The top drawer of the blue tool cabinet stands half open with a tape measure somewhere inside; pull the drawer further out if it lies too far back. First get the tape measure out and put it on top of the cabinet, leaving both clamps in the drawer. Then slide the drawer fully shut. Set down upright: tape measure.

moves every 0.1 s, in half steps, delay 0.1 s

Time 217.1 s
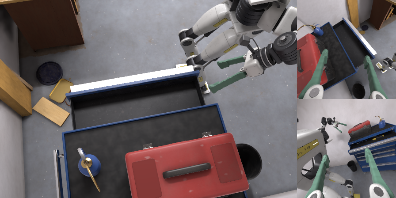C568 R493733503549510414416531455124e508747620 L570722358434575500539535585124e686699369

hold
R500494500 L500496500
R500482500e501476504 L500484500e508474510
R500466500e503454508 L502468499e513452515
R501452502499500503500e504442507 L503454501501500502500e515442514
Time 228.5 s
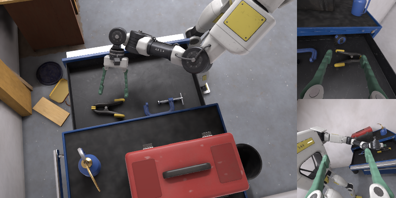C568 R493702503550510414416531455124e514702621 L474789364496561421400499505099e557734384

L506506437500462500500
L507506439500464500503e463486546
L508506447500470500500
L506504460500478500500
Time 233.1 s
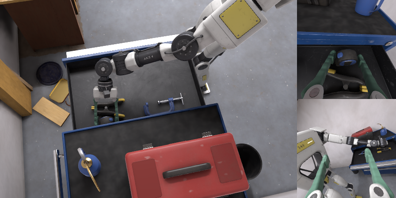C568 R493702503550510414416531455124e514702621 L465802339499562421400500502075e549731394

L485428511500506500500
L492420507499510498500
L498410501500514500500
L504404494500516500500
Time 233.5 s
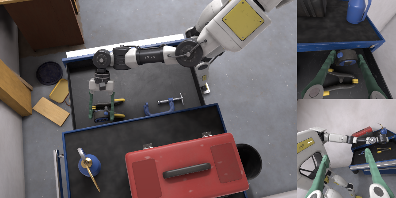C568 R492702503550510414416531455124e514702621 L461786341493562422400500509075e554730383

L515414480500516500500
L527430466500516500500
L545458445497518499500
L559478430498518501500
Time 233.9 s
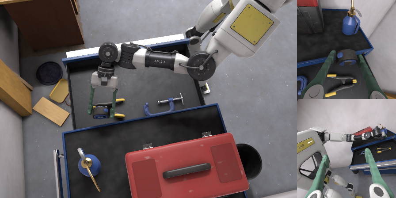C568 R493702503550510414416531455124e514702621 L466770337483562423402500521075e566729368

L566492419500518500500
L566496419500516500500e597528462
L557506431498514501500
L544514449498512501500
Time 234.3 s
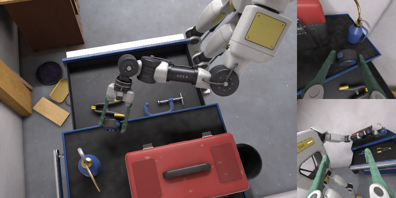C568 R493702503550510414416531455124e514702621 L480768320473562427406499534075e587735360

L527522468
L512526485
L505520496
hold
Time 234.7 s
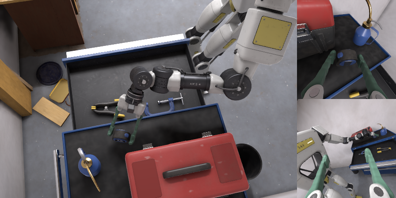C568 R493702503550510414416531455124e514702621 L485774314470562427407500538075e593737359

hold
L501500502
hold
L500506500
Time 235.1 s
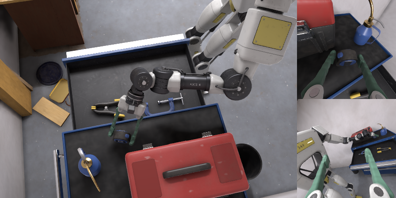C568 R493702503550510414416531455124e514702621 L485774314470562427407500538075e593737359

L500514500
L501520502
L501520502
L498516501
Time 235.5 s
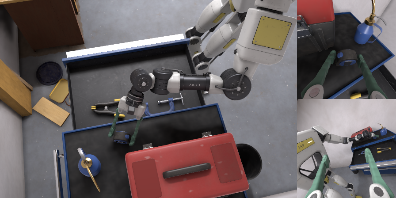C568 R493702503550510414416531455124e514702621 L485777314470562427407500538075e593738360

L500514500500502500525
L500508500
L503504501500500500500
L500502500
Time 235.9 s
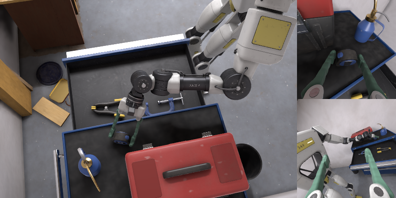C568 R493702503550510414416531455124e514702621 L485780314470562427408500538082e593738360

hold
hold
hold
hold
L503482508
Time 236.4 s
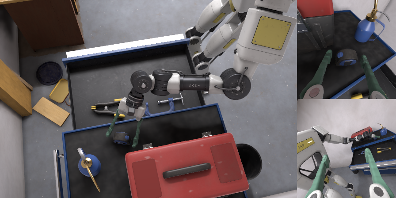C568 R493702503550510414416531455124e514702621 L485780314470562427408500538100e593738360

L507460515
L510432524
L513418534500500500497
L509424546500502500500
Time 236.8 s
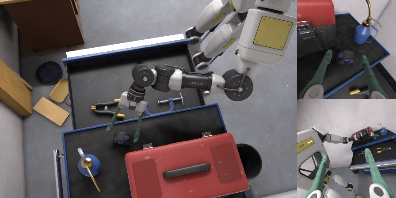C568 R493702503550510414416531455124e514702621 L486767319469561427408499538100e594736357

L503448560499506498488
L495480580499510498500
L485502595498514501489
L481516607498518501500
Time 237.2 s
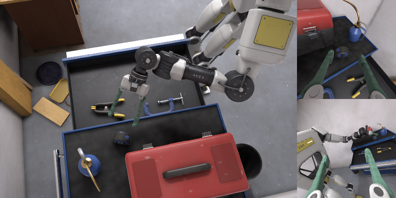C568 R493702503550510414416531455124e514702621 L485761335464561429411500545080e593733355

L480518610500518500489
L480520612500518500500
L480520612501520502489e465490508
L481520614501520502500
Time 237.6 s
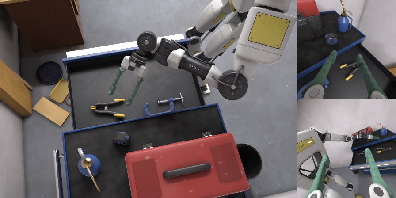C568 R493702503550510414416531455124e514702621 L481765359455560434418500557062e586730356

L483520613500518500489
L482518611500518500500
L480520612502520499489
L480520612502520499500
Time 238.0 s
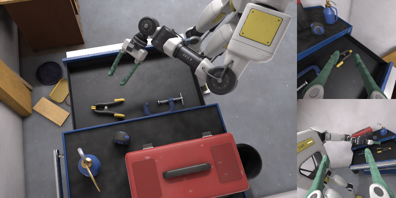C568 R493702503550510414416531455124e514702621 L477769383446559440426500567044e576729360

L483520613500518500489
L483518613500518500500
L480520612500518500488
L482520611501518502500
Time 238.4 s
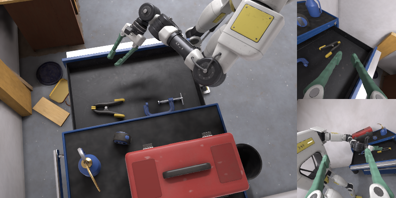C568 R493702503550510414416531455124e514702621 L472773407438559448435500576025e565729369

L483520613501520502488
L482518611500520500500
L482520611500520500492
L482522611500518500500
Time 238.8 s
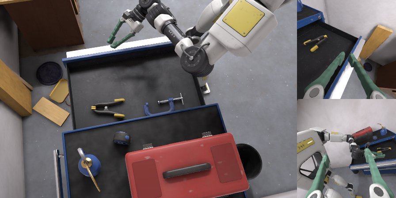C568 R493702503550510414416531455124e514702621 L468778431431557456447500585006e555729381

L485526606500518500494
L488536584500516500500
L491552556500512500500
L497568524
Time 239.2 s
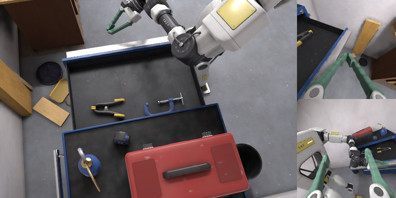C568 R493702503550510414416531455124e514702621 L465786449426557463456501590000e548730393

L500572500
L503558482
L505538477e511506488
L504518482
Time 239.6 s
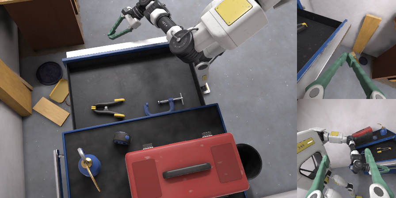C568 R493702503550510414416531455124e514702621 L465797447426557464457500590000e548730395

hold
hold
hold
L503500489
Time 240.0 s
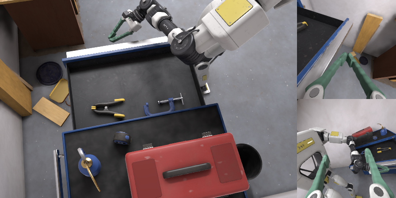C568 R493702503550510414416531455124e514702621 L466798446426557464457500590000e549731393

L506500473
L506500460
L508500455
L510500446500498500500
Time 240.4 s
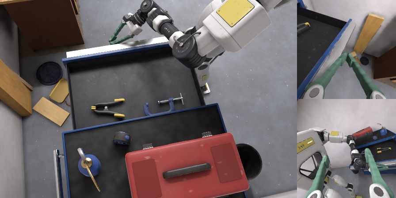C568 R493702503550510414416531455124e514702621 L467798440426557465457500590000e551729387

L513500424500494500500
L515500406500492500500
L519500393500492500500
L521500386500490500500
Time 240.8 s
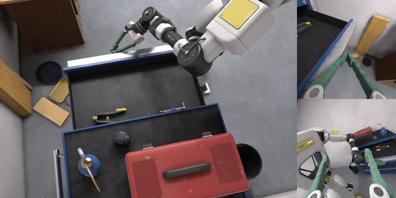C568 R493702503550510414416531455124e514702621 L470798423427558462454500589000e556726375

L521500386500490500500
L520500388498492501500e545478439
L521500386498492501500e548478440
L521500386500490500500
